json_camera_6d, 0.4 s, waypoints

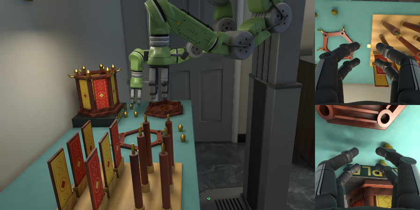R -121 -12 1341, -7 95 31, 3 31 -95, 31, tips 18 -24 146, 18 24 146, -18 24 146, -18 -24 146. L 8 -40 783, 1 95 32, -11 32 -94, 30, tips 18 24 146, 18 -23 147, -18 -23 147, -18 23 147. Base. Camera 455, -6 -95 -31
{"right": {"position": [-0.121, -0.012, 1.341], "rotation": [0.997, 0.052, 0.053, 0.034, 0.309, -0.951], "gripper": 0.031, "thumb": [0.018, -0.024, 0.146], "index": [0.018, 0.024, 0.146], "middle": [-0.018, 0.024, 0.146], "ring": [-0.018, -0.024, 0.146]}, "left": {"position": [0.008, -0.040, 0.783], "rotation": [0.994, 0.028, -0.103, -0.107, 0.323, -0.940], "gripper": 0.030, "thumb": [0.018, 0.024, 0.146], "index": [0.018, -0.023, 0.147], "middle": [-0.018, -0.023, 0.147], "ring": [-0.018, 0.023, 0.147]}, "base": [0.000, 0.000, 0.000]}

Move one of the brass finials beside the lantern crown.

{"right": {"position": [-0.133, -0.007, 1.297], "rotation": [0.959, 0.281, 0.041, -0.051, 0.313, -0.948], "gripper": 0.031, "thumb": [0.018, -0.024, 0.146], "index": [0.018, 0.024, 0.146], "middle": [-0.018, 0.024, 0.146], "ring": [-0.018, -0.024, 0.146]}, "left": {"position": [0.008, -0.040, 0.783], "rotation": [0.994, 0.027, -0.103, -0.107, 0.323, -0.940], "gripper": 0.031, "thumb": [0.018, 0.024, 0.146], "index": [0.018, -0.023, 0.147], "middle": [-0.018, -0.024, 0.147], "ring": [-0.018, 0.024, 0.147]}, "base": [0.000, 0.000, 0.000]}
